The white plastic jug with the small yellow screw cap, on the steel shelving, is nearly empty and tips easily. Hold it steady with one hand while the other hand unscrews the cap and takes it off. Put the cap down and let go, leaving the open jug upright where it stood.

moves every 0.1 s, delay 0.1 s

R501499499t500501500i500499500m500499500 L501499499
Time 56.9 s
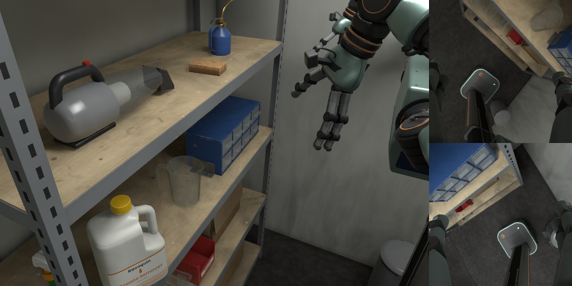C531 R608593566464592514582525552126t500425646i512574647m488574647e707554561 L547572395468592520483473595126t500575645i512426647m488426647e604552323

R502497493498507501500t500509500i500491500m500491500 L491499500500498497500
R504494482495517502500t500512500i500488500m500488500 L475499502500495493500
R504495477491523502500t500511499i500489499m500489499 L460500503502493488500
R501499478489523502500t500508499i500490499m500490499 L450503502504492483500
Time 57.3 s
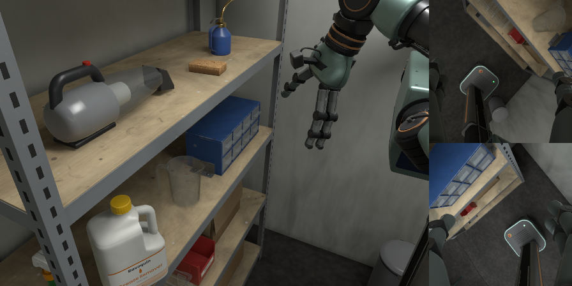C531 R609591561464592515589528536111t500435646i512563647m488563647e708548556 L540572396474595519477475594126t500575645i512426647m488426647e604546326

R497502481487522501500t500506500i500489500m500489500 L444508501506492481500
R494505484485522499500t500506500i500488500m500488500 L440515499510492480500
R492507487483522498500t500506500i500488500m500488500 L441521494515491481500
R491507488482522497500t500507500i500495500m500495500 L446525486519490484500
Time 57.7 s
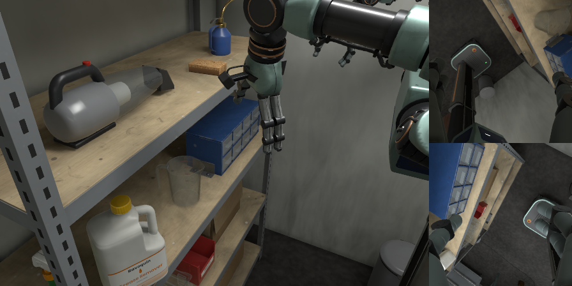C531 R608593554468595508595532499089t500444646i512550647m488550647e706535546 L517576396499596529458473587126t500575645i512426647m488426647e588533339

R490508489482522497500t500508500i500495500m500495500 L453528480521489488500
R490509490481521496500t500509500i500496500m500496500 L462530476522487492500
R490510492481520495500t500500501i500498500m500498500 L469530476522486494500
R488511494481519494500t500508500i500490500m500490500 L475528479521487496500
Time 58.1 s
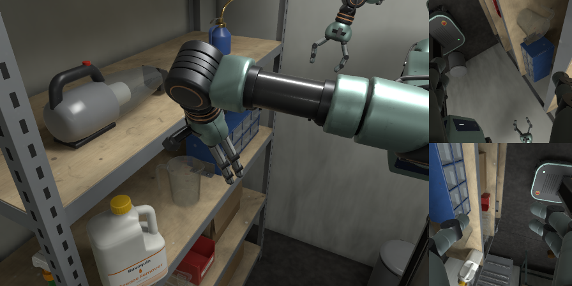C531 R602597548475596488589518457074t500453646i512543647m488543647e694526544 L496590387507579561437456564126t500575645i512426647m488426647e569553334

R487513496481519493500t500503500i500499500m500499500 L479526483520488497500
R486514497481519492500 L481525486519489497500
R485515498481519492500t500501500i500503500m500503500 L484524488517490496500
R485516498481518492500 L486523489516491496500
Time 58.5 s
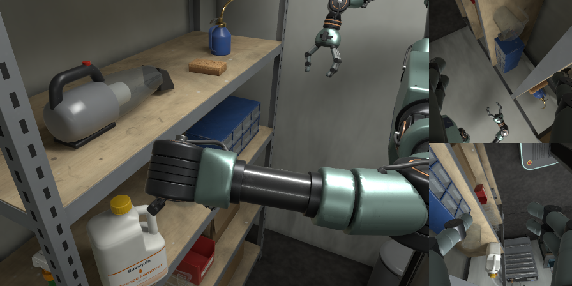C531 R595603546480592468573493432069t500456646i512542647m488542647e681524548 L486601381499558582426445538126t500575645i512426647m488426647e567573329

R485517498480519492500 L487523489516491497500
R486518498480519492500e484504510 L488523489515490497500e499544498
R486518498480519492500 L489524490515490496500e500545499
R485518498480519492500 L489525491515490495500
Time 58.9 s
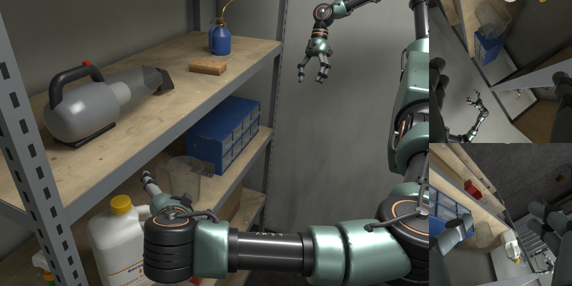C531 R588611545479582447549463421068t500457646i512542647m488542647e669528555 L480611377489537592419443513126t500575645i512426647m488426647e566590328

R485519499481519492500 L489526491514489495500
R486519499482520493500 L488527493514488495500
R487518499482521494500 L488528494514488494500
R489517499482521494500 L488528497515487493500
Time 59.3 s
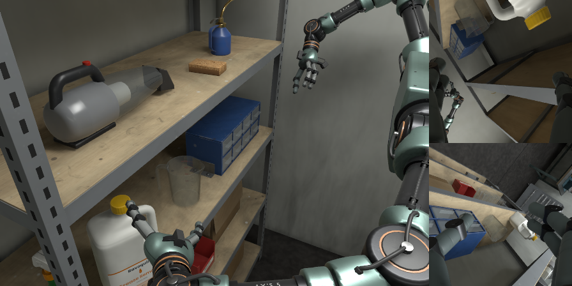C531 R581619544470569434521437425068t500457646i512542647m488542647e663535562 L474623373476519595414450488126t500575645i512426647m488426647e566603329

R490516499483522494500 L485531498515485491500
R491514499484522494500 L482533499515484489500
R492513499484522494500 L479534501515483487500
R493513499484523494500 L476536502515483485500
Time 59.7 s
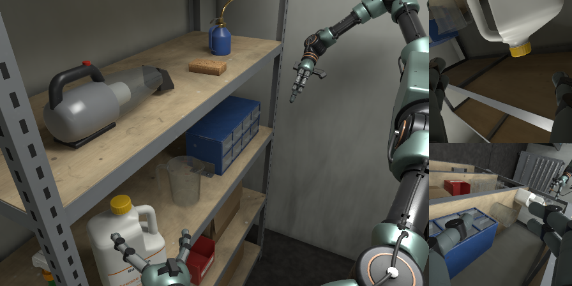C531 R575625543453555431492419441068t500457646i512542647m488542647e664543568 L465637373456503590414470459126t500575645i512426647m488426647e567618334

R494512500484523494500 L475534504513483484500
R496511500484523494500 L477530505512485485500
R498511500484523494500 L482525504509488487500
R499509500484522494500 L491512503504494493500
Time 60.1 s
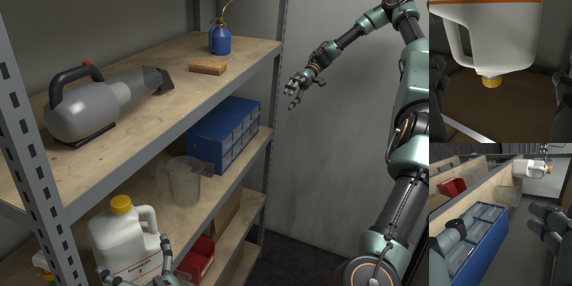C531 R572630543435544438468410469068t500457646i512542647m488542647e672553573 L454650374438499579421498438126t500575645i512426647m488426647e566629342

R500509500484522493500
R501510500483522493500
R502508499486519495500
R502504500492510497500
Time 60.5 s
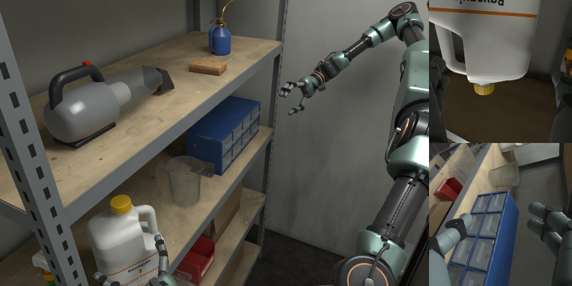C531 R571634543422538451455411503068t500457646i512542647m488542647e682566576 L453651374437500578422500437126t500575645i512426647m488426647e566629343

hold
R501500500501500500500
hold
hold
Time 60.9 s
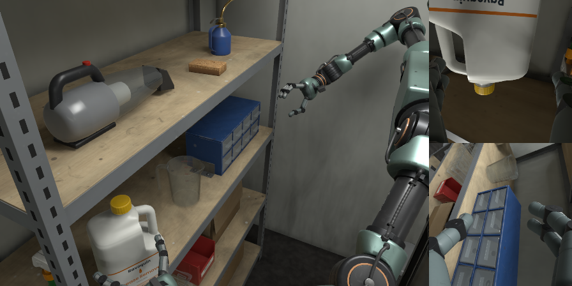C531 R571635544421538452455411505068t500457646i512542647m488542647e683567576 L453652374437500578422500437126t500575645i512426647m488426647e566629343

R502498500
hold
L503497499
L503497499
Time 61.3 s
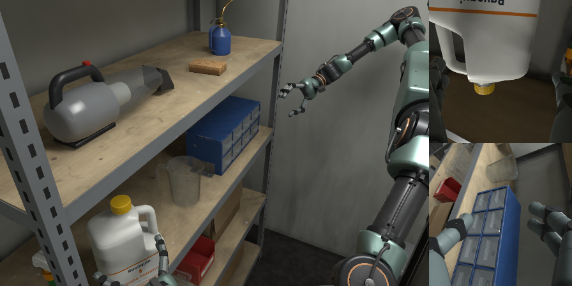C531 R571635543421538452455411505068t500457646i512542647m488542647e683567576 L454651374437500578422500437126t500575645i512426647m488426647e566629343

hold
L502498500
hold
hold
L495504511
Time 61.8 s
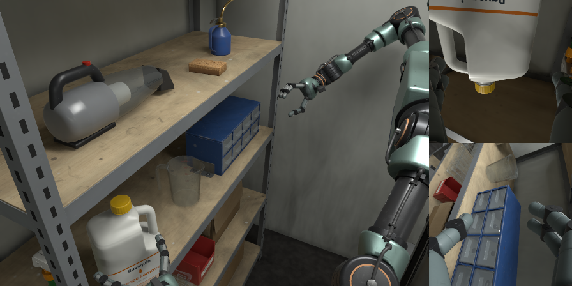C531 R571635544421538452455411505068t500457646i512542647m488542647e683567576 L454651374437500578422500437126t500575645i512426647m488426647e566629342

L488508522
L482506527501500500500
L481501525
L485499520
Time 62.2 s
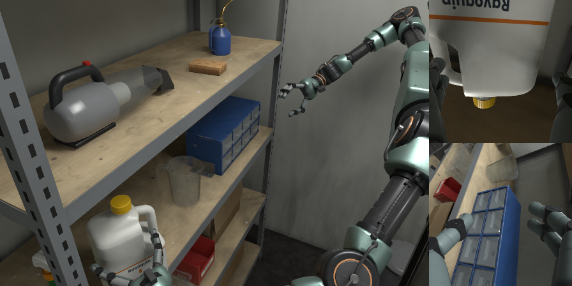C531 R571635544421538452455411505068t500457646i512542647m488542647e683567576 L447653384437499578422500437126t500575645i512426647m488426647e559633352

L490499514
L493499511
L494498509
L496498506
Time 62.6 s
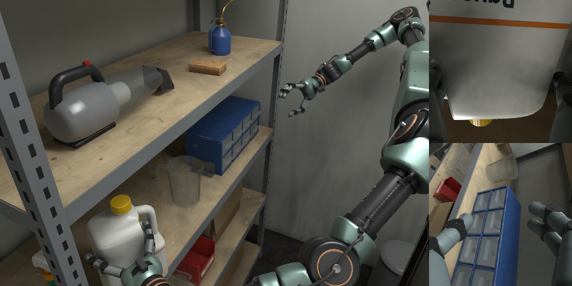C531 R571635543421538452455411505068t500457646i512542647m488542647e683567576 L443653389437499578422500437126t500575645i512426647m488426647e556633357

hold
hold
hold
hold
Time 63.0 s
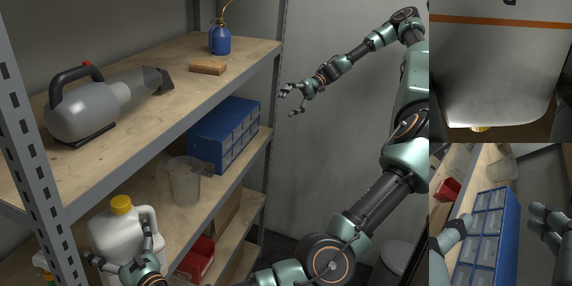C531 R571635544421538452455411505068t500457646i512542647m488542647e683567576 L442653390437500578422500437126t500575645i512426647m488426647e555633359

L502499500
Lt500495500i500505500m500505500
hold
Lt500495500i500505500m500505500
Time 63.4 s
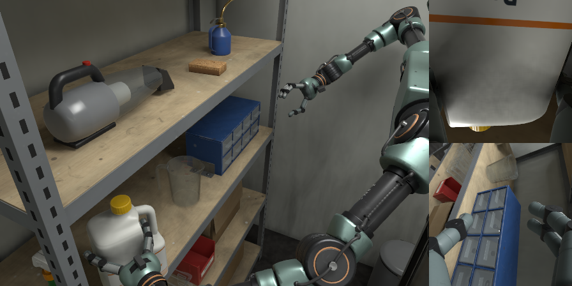C531 R571635544421538452455411505068t500457646i512542647m488542647e683567576 L442653390437500578422500437124t500571646i512430647m488430647e555633359

Lt500496500i500504500m500504500
Lt500496500i500505500m500505500
Li500504500m500504500
Lt500497500i500504500m500504500
Li500504500m500501500
Lt500497500i500504500m500499500
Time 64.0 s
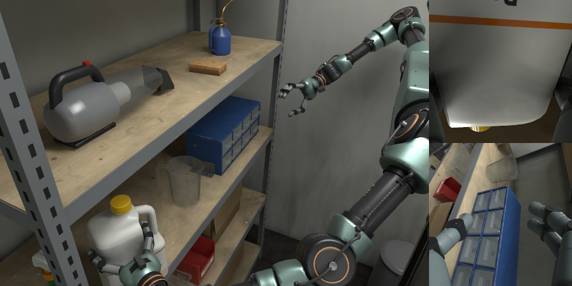C531 R571635544421538452455411505068t500457646i512542647m488542647e683567576 L442653390437500578422500437111t500565646i512438647m488436647e555633359

Lt500501500i500499500m500501500
Lt500488502i500509501m500510501
Lt500475502i500520502m500521502
Lt500465500i500528501m500528502
Lm500528502
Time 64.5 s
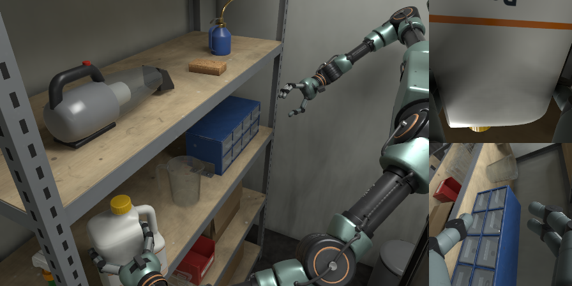C531 R571635544421538452455411505068t500457646i512542647m488542647e683567576 L442653390437500578422500437106t500561646i512439647m488437647e555633359

Lt500466499i500530500m500530501
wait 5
L501499499
hold
hold
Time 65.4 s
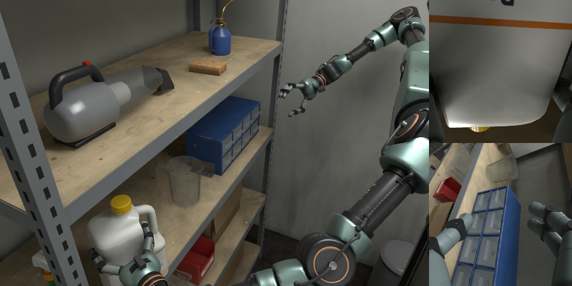C531 R571635544421538452455411505068t500457646i512542647m488542647e683567576 L442653390437500578422500437105t500561646i512439647m488437647e555633359

hold
L501485500
L501474500
L501475500
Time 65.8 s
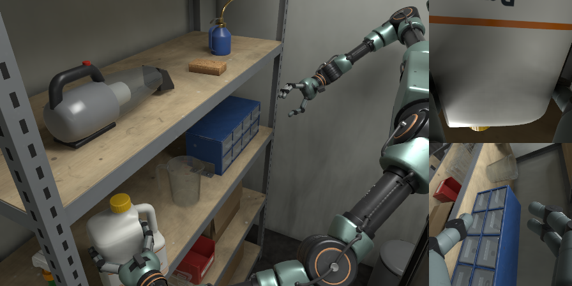C531 R571635544421538452455411505068t500457646i512542647m488542647e683567576 L442651390437500578422500437105t500561646i512439647m488437647e555633358

L503488500
hold
L502497501
hold
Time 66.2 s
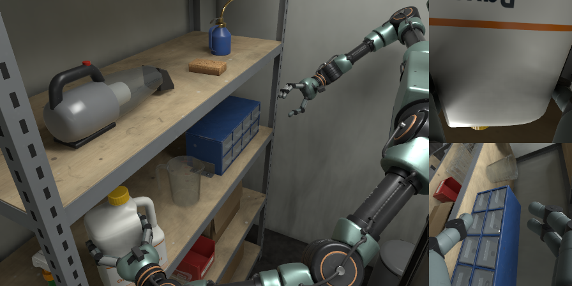C531 R571635543421538452455411505068t500457646i512542647m488542647e683567576 L442647390437500578422500437105t500561646i512439647m488437647e557632355

hold
R505502500494507498500 L517496503500505500500
R506506500488514496500 L533494506500511501500
R506507501487516496500e529544498 L545493509499517501500
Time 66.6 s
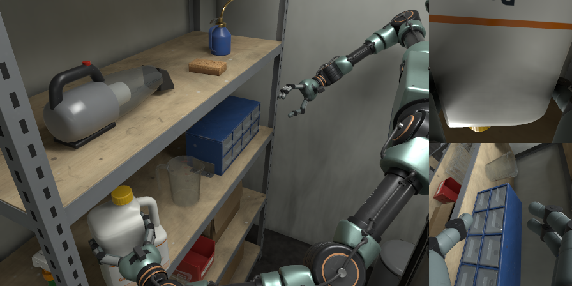C531 R571636544417536457453413517068t500457646i512542647m488542647e688575576 L447646392443500582418500443105t500561646i512439647m488437647e560632351

R506507501488515496500e523540496 L549492512499519501500
R504506502489514497500e517532495 L544494513499518501500
R502506502491511497500e511521496 L537496512499516500500
R501506502491510497500e507514497 L534498511499515500500
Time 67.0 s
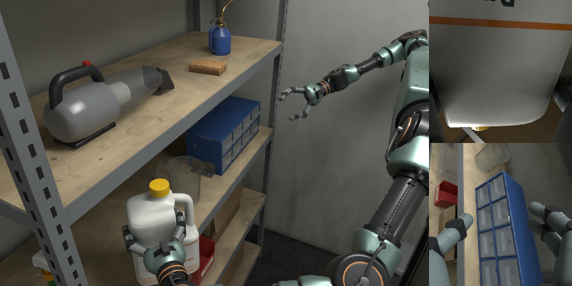C531 R572639544412534468455420539068t500457646i512542647m488542647e696589574 L466645397465502594406498465105t500561646i512439647m488437647e565630344

R502506502490511497500 L539499513498516501500
R505508501489513496500 L546501516498518501500
R507508501488514496500 L548506517498519500500
R507507502488513497500 L546510517498518500500
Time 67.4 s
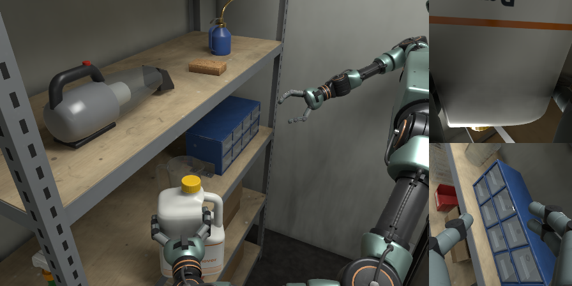C531 R572643545409535479460430559068t500457646i512542647m488542647e698594573 L484647403489505599401496489105t500561646i512439647m488437647e569629340

R506505502489512497500 L537513517498514500500
R505504502491510497500e507516495 L527514515499510500500
R504505502493508497500e511525490 L521514513499508500500
R503506502492509497500e512535485 L521518514498508500500
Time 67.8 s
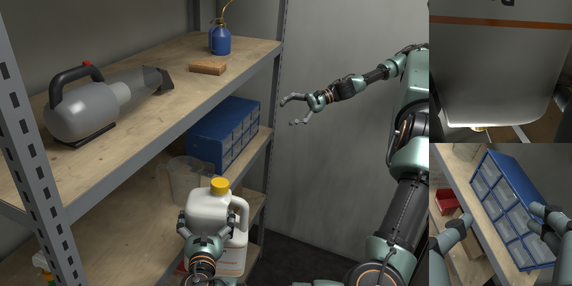C531 R573646546408537488467441574068t500457646i512542647m488542647e702602570 L497653410506507600400496506105t500561646i512439647m488437647e571633342

R504508501488512496500e512544480 L525525520498508500500
R506511500484515495500 L526532525498508500500
R506513500483517495500 L524534528498507500500
R505515500481518494500 L521536531498506500500
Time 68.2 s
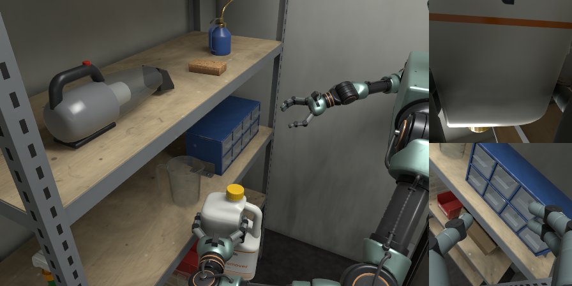C531 R575651547409541499481460590068t500457646i512542647m488542647e706622560 L507667420517510598402496518105t500561646i512439647m488437647e573642349

R505515499480518493500 L519536533497505500500
R505515499479518492500 L517536534497504500500
R505516498479518492500 L516535535498503501500
R505516496479517491500 L516533535498503501500
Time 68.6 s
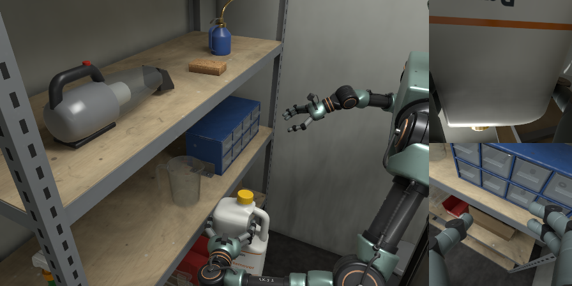C531 R576657546414551507501487599068t500457646i512542647m488542647e705637549 L513681432523513596403496524105t500561646i512439647m488437647e575650359

R504516495480516491500 L516531536498503500500
R503517494480516491500 L516531537497502500500
R503518493479516491500 L517530538497502501500
R502517492479516491500 L518529538498502501500
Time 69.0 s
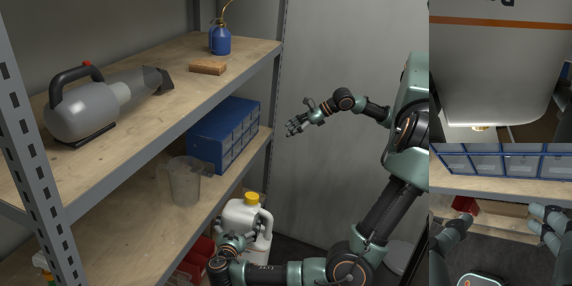C531 R577666543425566509528519594068t500457646i512542647m488542647e696655530 L521697450527517595404495528105t500561646i512439647m488437647e577658377

R501517492479517490500 L519528539498502500500
R500517491480517489500 L519526539497502500500
R499518491481516489500 L520525539497503501500
R499518490481517488500 L521524540497503501500
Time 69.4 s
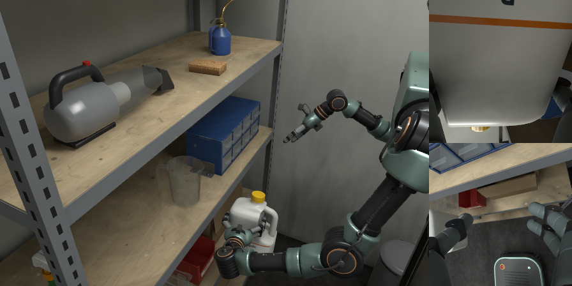C531 R577674540438578504553539575068t500457646i512542647m488542647e682663518 L529710467530520593405495531105t500561646i512439647m488437647e579661391

R498517490481517487500 L523522542497503500500
R497516490482517487500 L523519542497503500500
R497516489483518487500 L524516543497503500500
R496516488484518486500 L525514543497503501500
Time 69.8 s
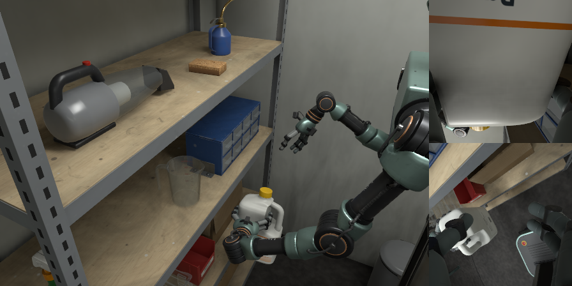C531 R576682535454589495577543547068t500457646i512542647m488542647e668667509 L538719485534524591407496536105t500561646i512439647m488437647e579660405

R495516487484518486500 L526512544497503501500
R495515486485517486500 L526510542497502500500
R495515485485518485500 L528508543497502500500
R495515485485518484500 L528506541497502501500
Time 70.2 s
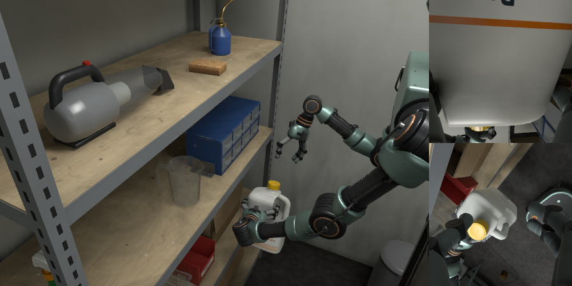C531 R573689529471594484594532515068t500457646i512542647m488542647e655666504 L550725504537528589408497539105t500561646i512439647m488437647e579657419

R494516485486518483500 L524504535
R495514487488515486500 L519503525498500501500
R498507492494509492500 L510500511
hold
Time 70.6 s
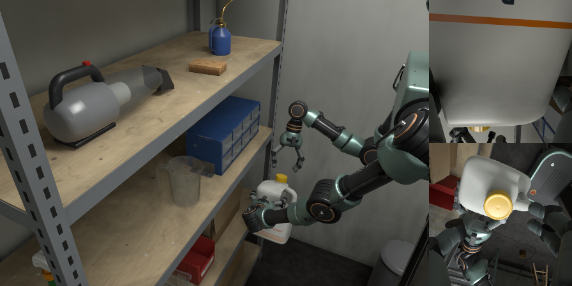C531 R571695524485595473599513491068t500457646i512542647m488542647e647665504 L557727516537530588409496540105t500561646i512439647m488437647e580655426

hold
hold
hold
L500498500
